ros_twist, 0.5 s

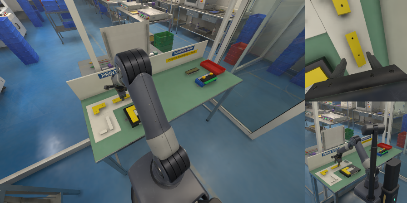R 638 20 73, 36 1 -93, 93 -5 36, 63. Base. Camera 8 114 692, 56 -33 -76, -51 -86 0

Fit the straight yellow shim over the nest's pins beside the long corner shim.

twist: {linear: {x: 0.031, y: 0.001, z: -0.010}, angular: {x: -0.03, y: -0.01, z: 0.06}}
gripper: {position: 0.063}
cmd_vel: {linear: {x: 0.000, y: 0.000}, angular: {z: 0.000}}
